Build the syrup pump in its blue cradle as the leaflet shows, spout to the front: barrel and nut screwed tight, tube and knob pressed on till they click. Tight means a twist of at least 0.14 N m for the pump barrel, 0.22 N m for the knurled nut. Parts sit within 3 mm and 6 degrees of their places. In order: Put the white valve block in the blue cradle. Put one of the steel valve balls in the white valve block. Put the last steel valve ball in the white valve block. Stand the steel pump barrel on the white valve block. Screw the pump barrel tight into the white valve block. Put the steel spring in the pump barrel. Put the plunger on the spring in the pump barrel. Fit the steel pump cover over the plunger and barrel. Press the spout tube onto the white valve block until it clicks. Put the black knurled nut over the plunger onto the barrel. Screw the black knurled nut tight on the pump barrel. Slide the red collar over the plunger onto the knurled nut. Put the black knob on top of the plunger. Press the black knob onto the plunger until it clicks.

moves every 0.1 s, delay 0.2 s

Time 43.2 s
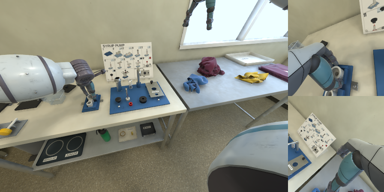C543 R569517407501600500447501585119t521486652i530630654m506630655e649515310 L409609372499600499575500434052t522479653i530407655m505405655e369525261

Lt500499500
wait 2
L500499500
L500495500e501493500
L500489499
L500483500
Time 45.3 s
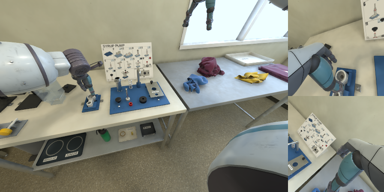C543 R569517407501600500447501585119t521486652i530630654m506630655e649515310 L409598372500600500575500434067t521494655i527387657m505427639e369519259

Lt500504499m500502489
Lm500501494
hold
hold
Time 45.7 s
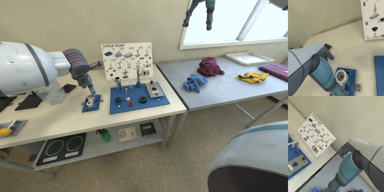C543 R569517407501600500447501585119t521486652i530630654m506630655e649515310 L409598372500600500575500434084t521514652i522374654m509445596e369519259

L504500499t501498501i500502501e501496500
L509500497500499500500t500495502i499506501
L512500495500498500500t500491502i500509501
L514500495500497500500t500490501i500510500
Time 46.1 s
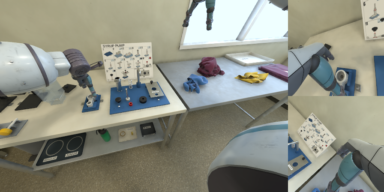C543 R569517407501600500447501585119t521486652i530630654m506630655e649515310 L409598372500600500575500434083t521514652i522374654m509446593e369519259

L515500494500496500500t500489500i500510500
L516500494500496500500t500490500i500510500
L516500493499495500500t500490499i500510498
L518501493499494500500t500490500i500510493e509497510
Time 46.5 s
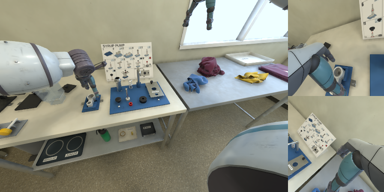C543 R569517407501600500447501585119t521486652i530630654m506630655e649515310 L415598370500600501578500438065t522502654i522387655m509446593e370518261

L520501492500494500500t500491498i501510488e510497511
L521501492500494500500t500490491i502509484e510498511
L522500492500493500500t502489484i503509487e511498512
L523502491499493500500t502490482i502509492e512499513
